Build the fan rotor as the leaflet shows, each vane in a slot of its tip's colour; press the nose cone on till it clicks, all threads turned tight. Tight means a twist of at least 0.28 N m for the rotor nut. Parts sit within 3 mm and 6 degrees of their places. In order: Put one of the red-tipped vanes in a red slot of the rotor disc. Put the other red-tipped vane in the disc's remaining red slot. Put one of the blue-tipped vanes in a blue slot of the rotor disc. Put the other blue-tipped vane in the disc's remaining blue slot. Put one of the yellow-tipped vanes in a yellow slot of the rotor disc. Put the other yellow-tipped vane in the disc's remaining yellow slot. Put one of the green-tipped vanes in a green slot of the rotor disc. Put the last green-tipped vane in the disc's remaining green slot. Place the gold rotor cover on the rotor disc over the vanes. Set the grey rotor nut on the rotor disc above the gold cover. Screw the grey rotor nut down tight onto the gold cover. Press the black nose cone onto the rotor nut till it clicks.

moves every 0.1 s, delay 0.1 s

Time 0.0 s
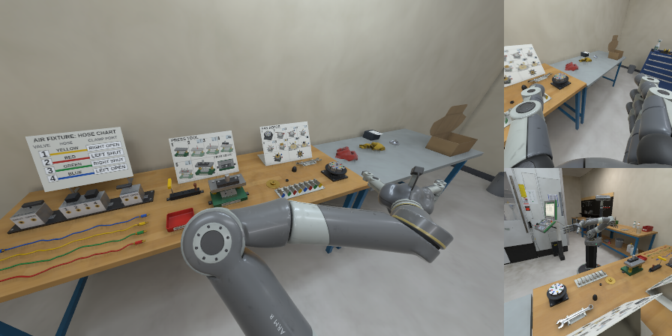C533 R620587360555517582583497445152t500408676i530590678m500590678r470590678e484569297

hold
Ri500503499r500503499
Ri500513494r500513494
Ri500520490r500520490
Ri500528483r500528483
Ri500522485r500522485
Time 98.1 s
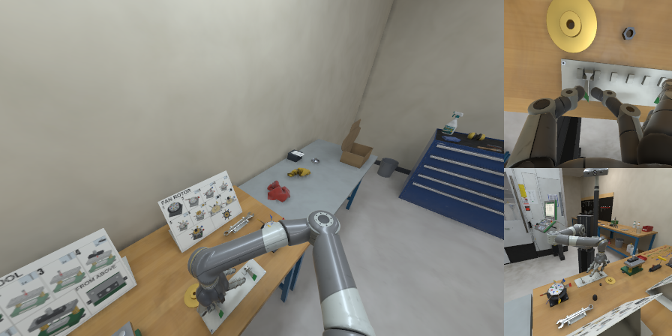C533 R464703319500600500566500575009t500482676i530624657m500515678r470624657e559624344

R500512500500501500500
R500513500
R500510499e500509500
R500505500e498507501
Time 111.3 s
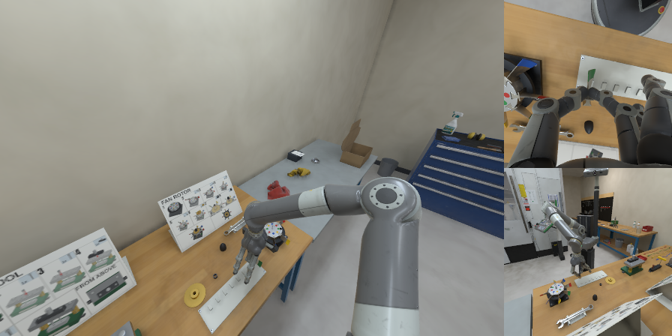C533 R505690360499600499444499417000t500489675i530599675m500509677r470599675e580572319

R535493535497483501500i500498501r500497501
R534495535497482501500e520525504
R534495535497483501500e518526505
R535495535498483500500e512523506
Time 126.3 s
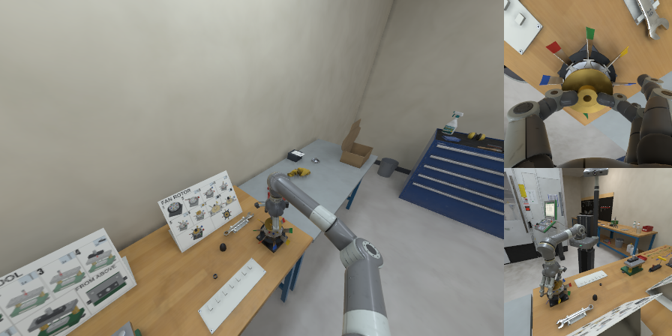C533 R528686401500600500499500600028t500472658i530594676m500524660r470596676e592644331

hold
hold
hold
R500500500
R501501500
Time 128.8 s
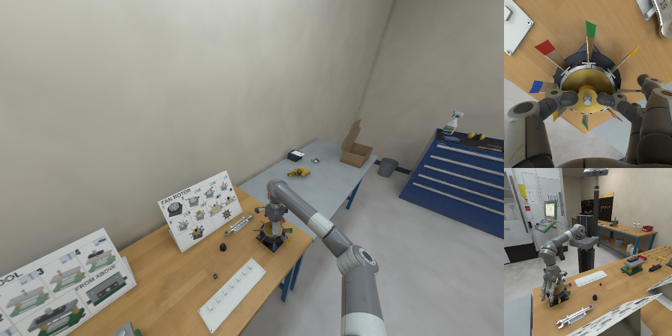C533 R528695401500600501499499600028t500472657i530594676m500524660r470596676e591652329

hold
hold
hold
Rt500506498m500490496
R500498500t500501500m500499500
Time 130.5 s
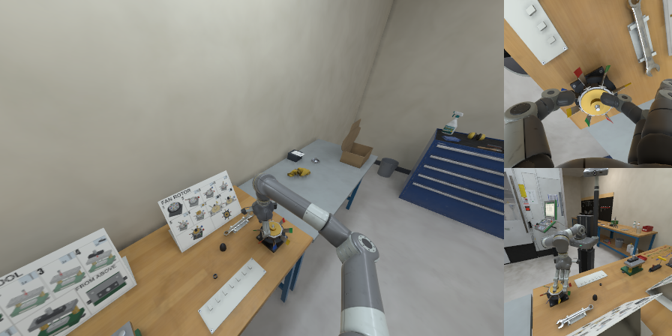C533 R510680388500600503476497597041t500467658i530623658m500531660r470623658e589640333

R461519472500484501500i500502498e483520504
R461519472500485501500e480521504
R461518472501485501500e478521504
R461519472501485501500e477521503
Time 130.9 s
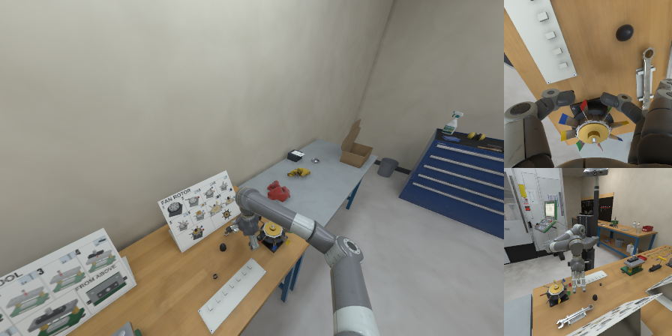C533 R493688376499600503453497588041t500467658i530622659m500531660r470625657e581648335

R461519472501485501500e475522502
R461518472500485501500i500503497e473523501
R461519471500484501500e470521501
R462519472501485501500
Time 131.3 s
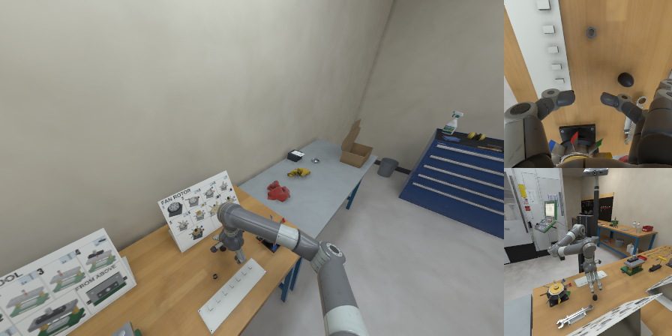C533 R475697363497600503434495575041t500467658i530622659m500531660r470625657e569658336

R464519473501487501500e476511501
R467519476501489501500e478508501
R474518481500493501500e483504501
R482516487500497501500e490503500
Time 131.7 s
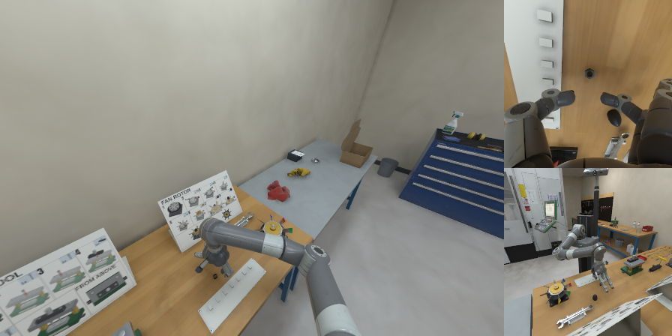C533 R460705352496600504421494561041t500467658i530622659m500531660r470625657e558663337

R491511494i500504496e496503499
R497506498
hold
hold
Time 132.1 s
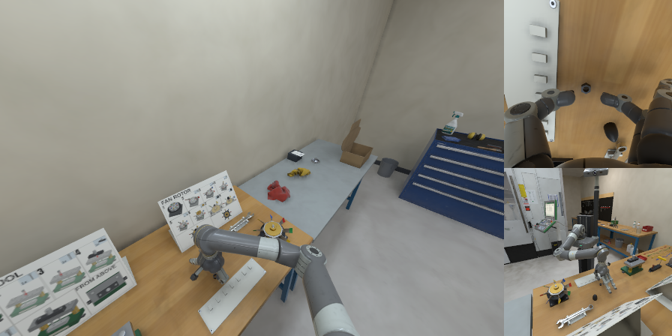C533 R456710349495600504420494560041t500467658i530622659m500531660r470625657e555664337

hold
hold
R501502500t500505500i500502498m500495500e502498501
R501505500e503496501
R501507501e503497501
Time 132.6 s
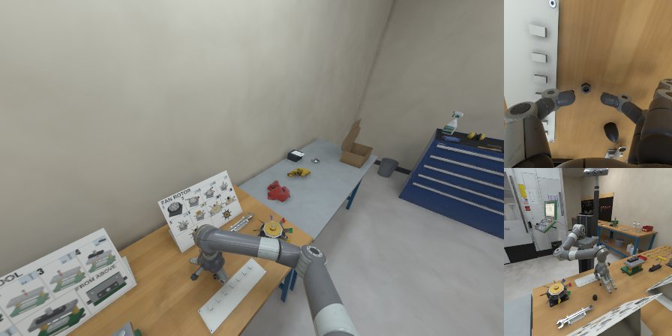C533 R456710349495600504420494560039t500468658i530622659m500530660r470625657e555664337

R501509501t500502499i500502498m500496498r500498501e503499500
R501510500t500501500i500504497m500499500r500500499
R501510500t500502499i500502498m500494498r500498501
R500509500t500500501i500504496m500501501r500502499
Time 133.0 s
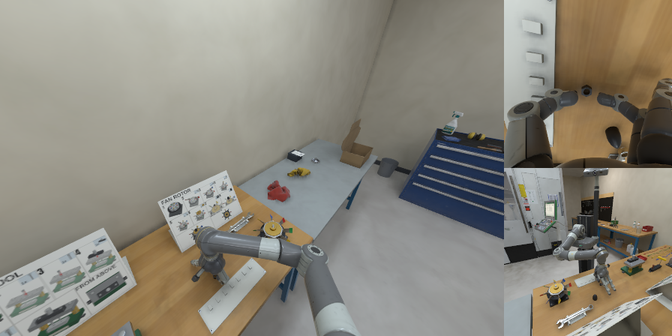C533 R456714349495600504420494560030t500472657i530621660m500525659r470623658e556664337

R500507500500501500500t500503499i500499500m500495499r500500501e502498501
R500504500t500500501i500502498m500503501r500501499e503492503
R500501500m500502501e502492503
Rr500501499e502496501
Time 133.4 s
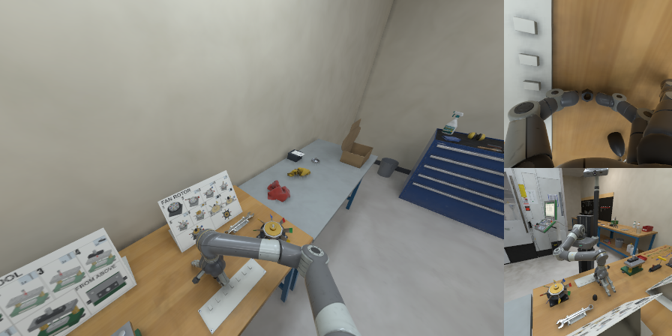C533 R456717349495600504421494560026t500473657i530623658m500522659r470624657e557663337

Rt500499500r500503497
Rr500503497
Rr500504496
Rt500504500m500496500r500504497
Rm500495500
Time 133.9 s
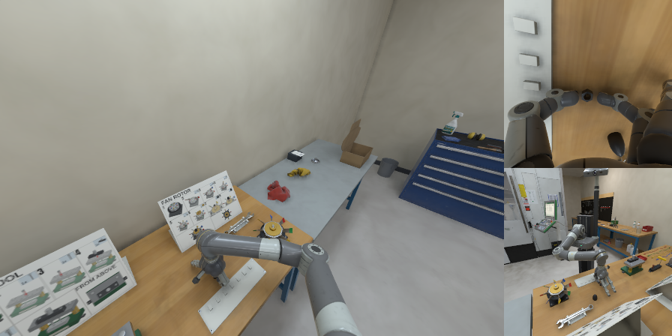C533 R456717349495600504421494560029t500473657i530625657m500525660r470620661e557662337

Rt500504500
Rt500503500m500495500
Rt500503500m500495500
Rm500495500
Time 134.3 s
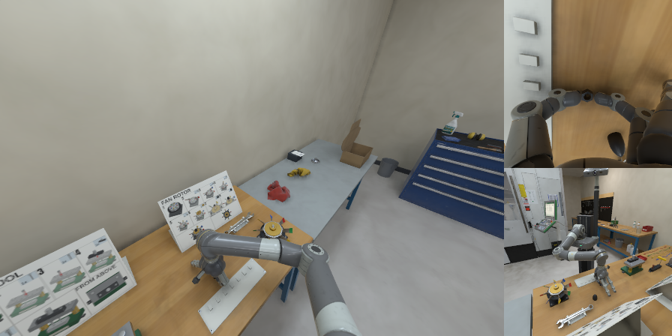C533 R456717349495600504421494560020t500477657i530625657m500520660r470624657e557662337

Rt500503500m500495500
Rt500499500i500500501m500499499
Rt500502498i500496504m500495497r500496503
Rt500504497i500493506m500492495r500493506
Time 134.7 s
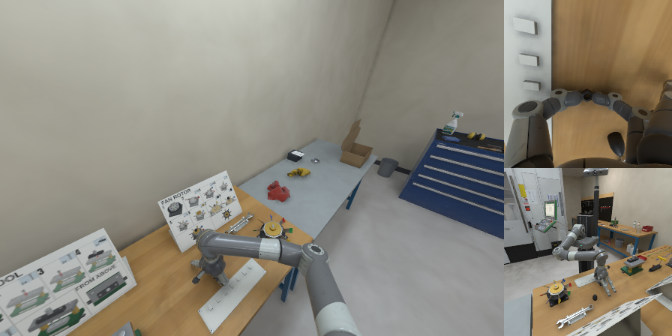C533 R456717349495600504421494560015t500478658i530625656m500517660r470624657e557662337

Ri500491508r500493506
R501499500t500506498i500490507m500491496r500492506
R501497500i500493505m500492497r500492506
R500496500i500494504r500492506
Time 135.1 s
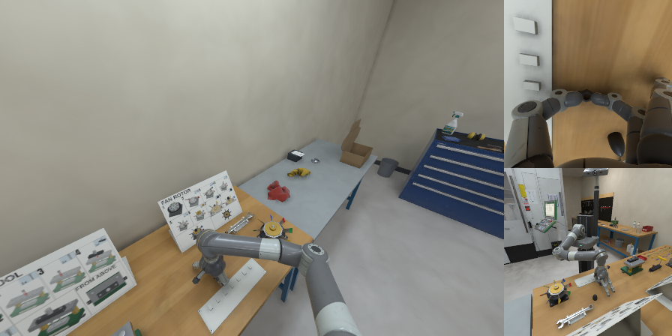C533 R456717349495600504421494560013t500479657i530613667m500515659r470615665e557662337

R500495500i500492505m500492497r500492505
R500491500t500506498m500491496r500492505
R502486501i500494504r500492505
R510477507500499500500t500507497i500495503r500492504e508485504
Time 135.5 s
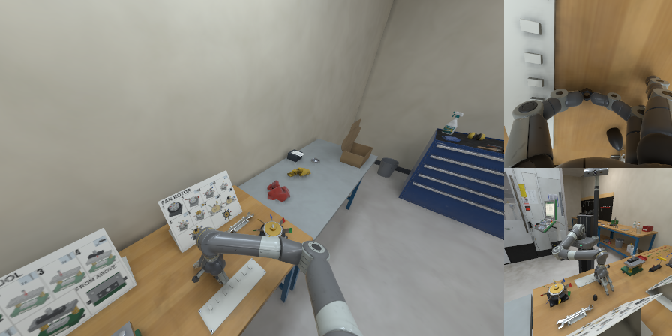C533 R456714349495600504421494560011t500480658i530605672m500514660r470606671e557660338

R520470514e516482503
R530472521499498500500i500499500r500496502e523482501
R537476527499496499500i500499500m500490495r500495502e527486498
R540480529499496499500i500498500e527488496
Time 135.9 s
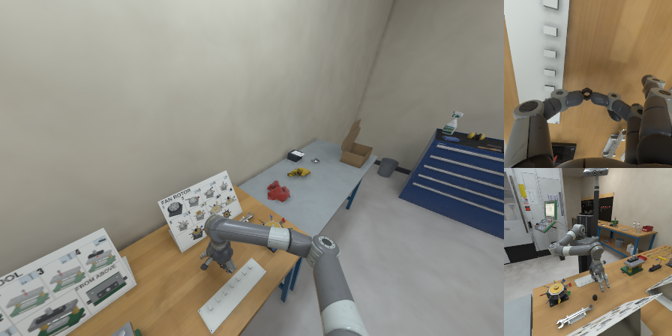C533 R467702357495600504419494558011t500480658i530601674m500515660r470599675e564652339

R541483529499496498500i500497501e528491494
R541484529499496498500i500496502e524492494
R541484530499496498500i500496502e522491494
R541484530499496499500e520491494
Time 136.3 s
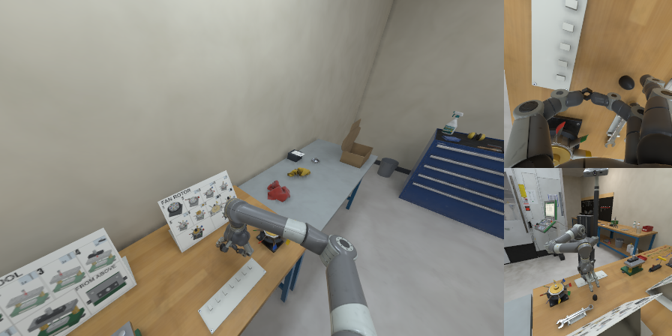C533 R485694370496600502415496553011t500480658i530598675m500515660r470595676e577649337

R541484530499496499500e519491494
R541484530500496498500e516490495
R541485530500496498500e513490496
R541484530500496498500e512490496
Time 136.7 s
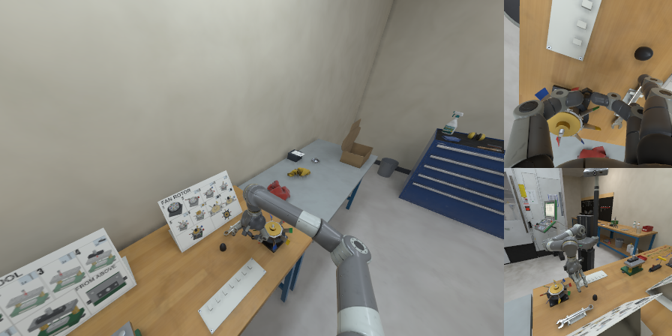C533 R501688382497600501412497548011t500480658i530595676m500515660r470595676e585645334

R541485529500496498500e509492497
R540489528500496499500
R537495526500497499500
R528505520
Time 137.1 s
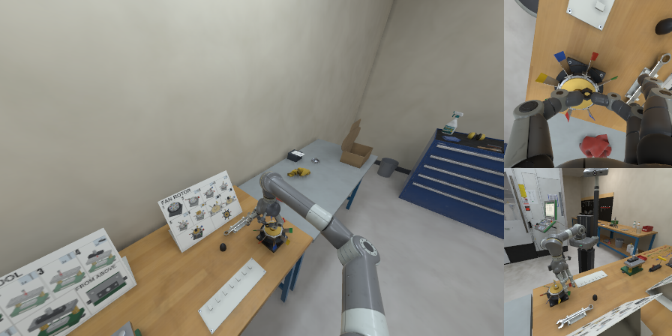C533 R521681396499600500409499541011t500480658i530595676m500515660r470595676e590642332

R517513512
R507513505
R502507501
hold
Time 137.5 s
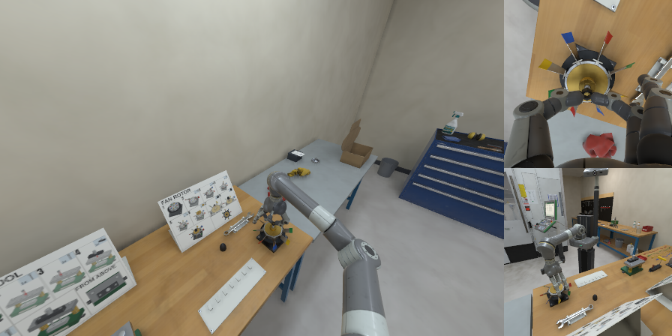C533 R528686401499600500409500541011t500480658i530595676m500515660r470595676e591645331

R499501500
hold
hold
R500501501
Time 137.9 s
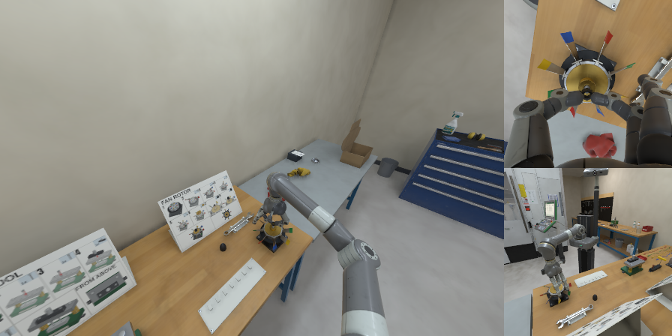C533 R528686401500600500409500541011t500480658i530595676m500515660r470595676e591646331

R500502502e496505501
R500504501
R500504500
R500503500
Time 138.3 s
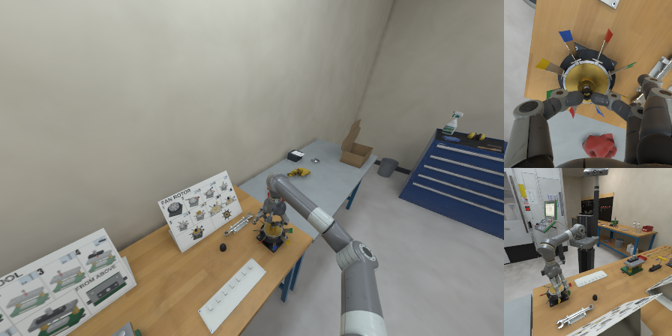C533 R528688401500600500409500541011t500480658i530595676m500515660r470595676e590648331

R500503500
R500503500
R500502500500501500500
R500502500500507500500
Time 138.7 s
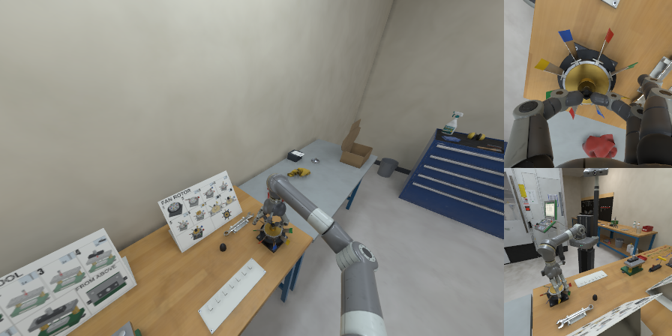C533 R528689402500600500409500541011t500480658i530595676m500514660r470595676e590649331

R500502500500516500500
R500502500500530500500e505490500
R500502500500542500500
R501502500500549500500e508481499
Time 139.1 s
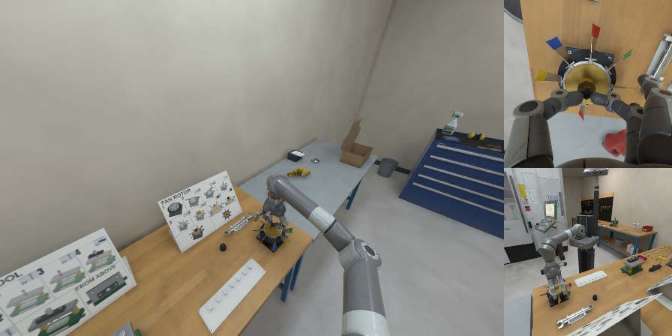C533 R528688402500600500428500569011t500480658i530595676m500514660r470595676e592645331

R501502500500552500500
R500502499500553501500e507478499
R500502499500553501500e507479498
R500502499500552500500e504479499
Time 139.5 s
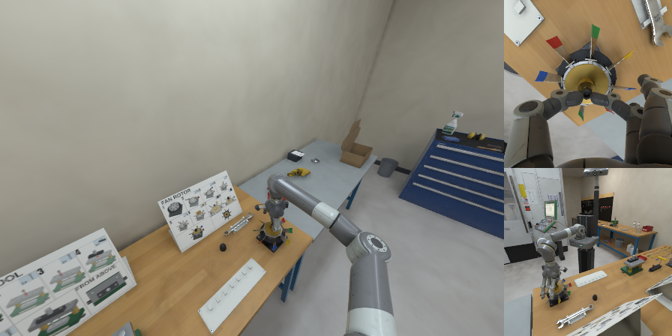C533 R528688402500600500499500600011t500480658i530595676m500514660r470595676e595635330

R500502499500552500500
R499502499500552500500
R500502499500552500500e501478499
R500502499500552500500
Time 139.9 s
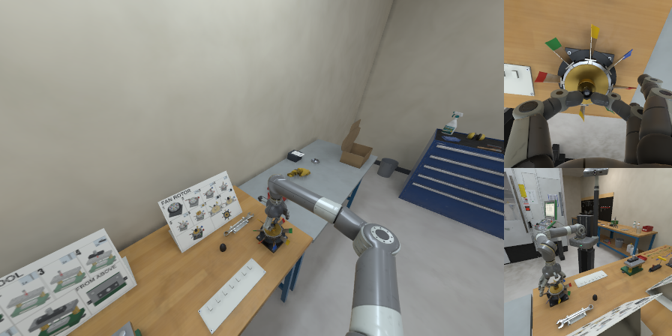C533 R528689401501600500571499570011t500480658i530595676m500515660r470595676e596624330

R499502499500552500500e499477498
R499502499500552500500
R499502500500552500500e496475498
R499502500500552500500
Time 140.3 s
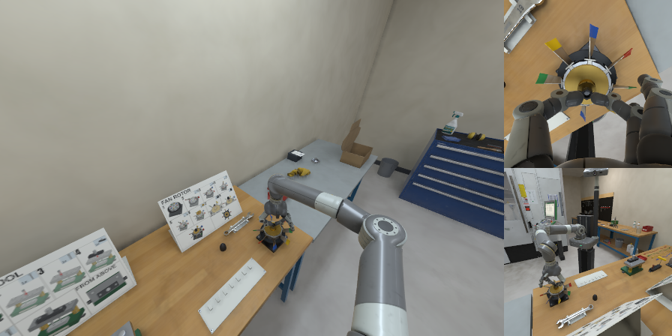C533 R528689401501600500600499497011t500480658i530595676m500515660r470595676e596613329

R499502500500552500500i500499500m500491496e493475498
R499502500500552500500
R499502500500552500500e491477498
R499502500500552500500
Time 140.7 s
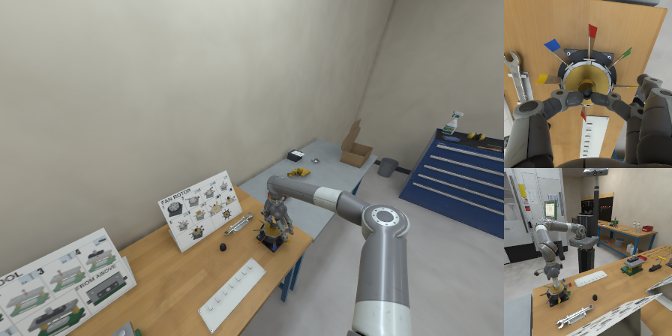C533 R528689401500600500567500426011t500480658i530594676m500515660r470595676e593601328

R499502500500552500500e488478498
R499502501500552500500
R500502501500552500500e486479498
R500502501500552500500
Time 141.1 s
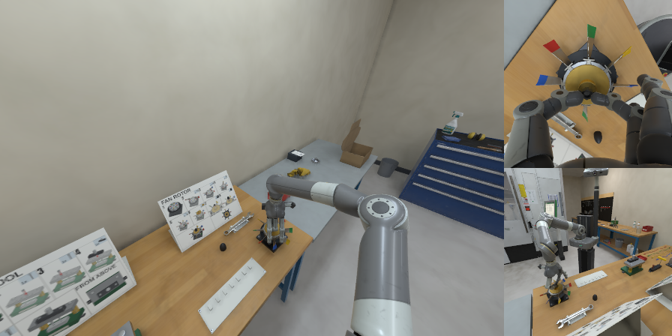C533 R528689401500600500493500400011t500480658i530594676m500515660r470595676e587591327

R500502501500552500500
R500501501500552500500e483481498
R500502501500551500500
R500502501500550500500
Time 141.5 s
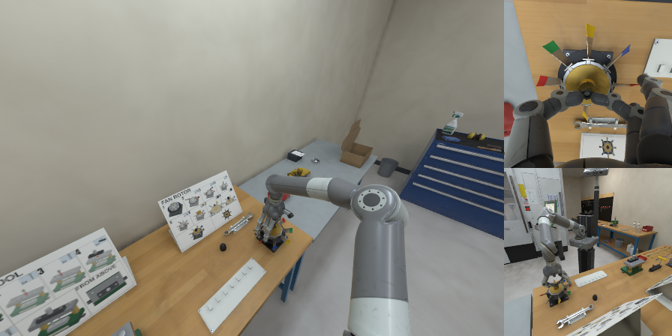C533 R528689401500600500423500437011t500480658i530594676m500515660r470595676e580582326

R500501501500546500500
R500501500500534500500e489492499
R501501500500522500500
R501501500500510500500
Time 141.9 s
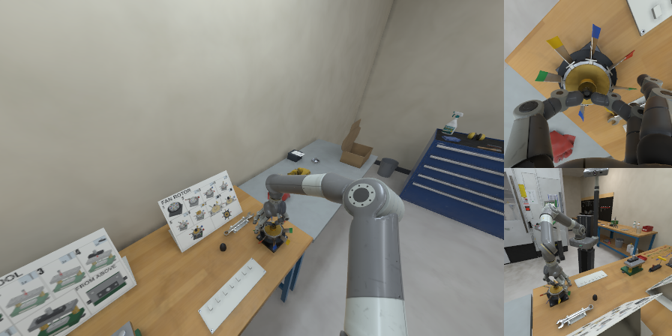C533 R528689401500600500400500493011t500480658i530594676m500515660r470595676e573575325

hold
hold
R500501500499500500500t500505497m500493497
Rt500502499m500497499
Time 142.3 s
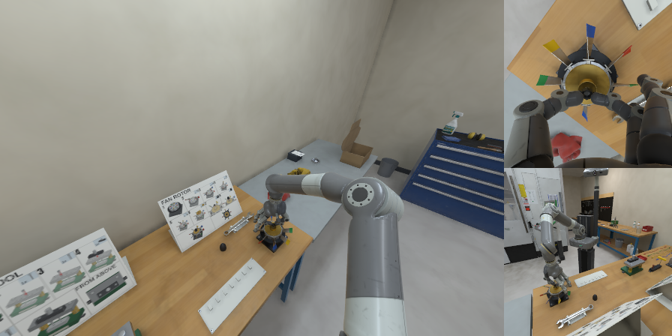C533 R528689401500600500400500498011t500480658i530594676m500515660r470595676e572575325

R500500500500499500500t500499500m500501500
R500499499500497500500t500498500m500502500
R500499499500491500500t500496500m500504500
R500498499500483500500t500497500i500507497m500505500r500507497
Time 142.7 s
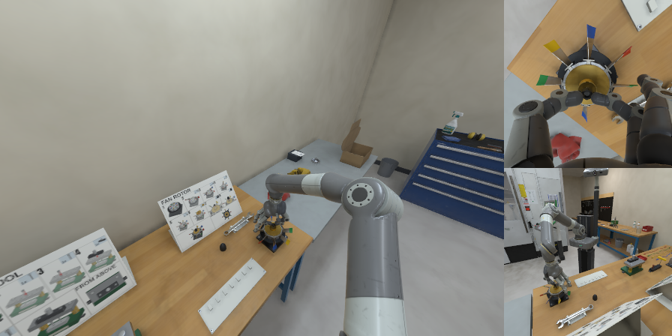C533 R528688401500600500400500495013t500479658i530594676m500516660r470595676e572575325

R501499499500469500500i500516491r500518490
R500500499500456500500i500517491r500520488
R500500499500449500500i500516490r500518488e520518503
R501500500500447500500i500513491r500513490
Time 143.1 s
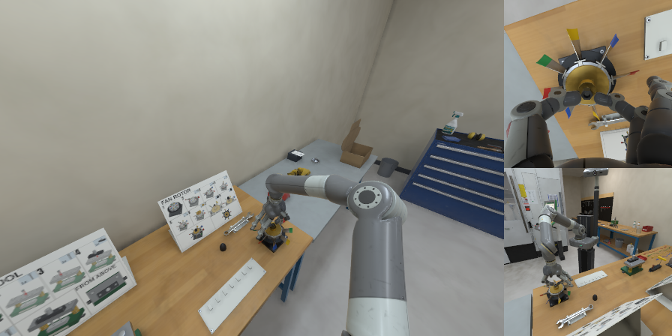C533 R528688401500600500417500445020t500477658i530610668m500520660r470612667e577578325

R502501500500447500500i500512491r500510493
R501500500500446500500i500509493r500506495e518523503
R500500500500446500500t500501500
R501501500500447500500e516525503
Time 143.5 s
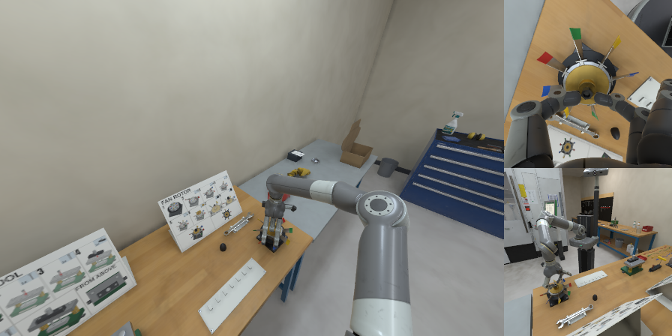C533 R528688401500600500486500401020t500477658i530624658m500520660r470623658e585587327

R500501500500447500500r500501499
R500500500500447500500e513525502
R501500500500446500500
R501501500500446500500e510527502
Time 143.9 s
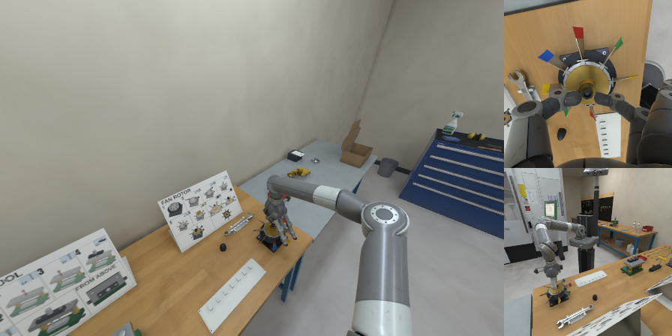C533 R528688401501600500555500417019t500477658i530624657m500520660r470624657e592599328

R500501501500447500500
R500500501500447500500e507527502
R500500500500447500500
R500501500500446500500e504528502
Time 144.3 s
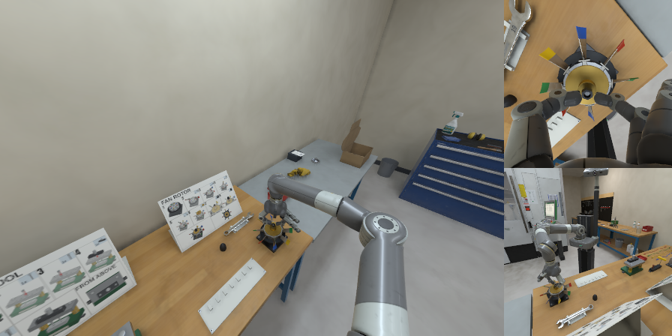C533 R529688401500600500600500496019t500477658i530624657m500520660r470625657e595610329

R499500501500446500500
R499500501500447500500e500526502
R499500500500447500500
R499501500500446500500
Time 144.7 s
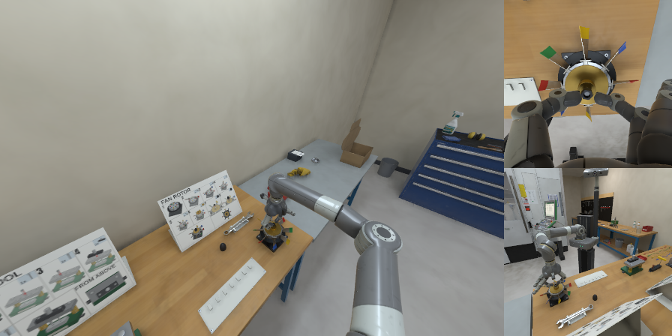C533 R528687401500600500570500571019t500477658i530624657m500520660r470625657e597621330

R499500500500446500500e496528502
R499501500500447500500
R500501500500449500500e495525501
R500501500500453499500
